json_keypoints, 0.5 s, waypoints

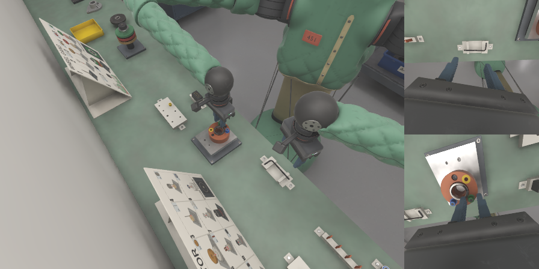R 565 -217 89, 0 1 -100, -40 -92 0, 24. L 625 54 177, 0 0 -100, -62 -78 0, 60. Base. Camera 1000 23 809, -42 -32 -85, -51 86 -7
{"right": {"points": [564.9, -217.9, 208.8, 573.8, -197.0, 88.9, 555.9, -237.7, 88.7]}, "left": {"points": [624.5, 53.9, 296.7, 600.2, 22.5, 176.7, 649.7, 84.8, 176.8]}, "base": [0.0, 0.0, 0.000]}

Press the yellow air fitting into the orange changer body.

{"right": {"points": [560.4, -259.5, 234.2, 570.2, -238.0, 114.5, 552.5, -278.8, 114.0]}, "left": {"points": [625.2, 54.7, 296.7, 599.8, 23.4, 176.9, 649.8, 85.3, 176.6]}, "base": [0.0, 0.1, 0.001]}
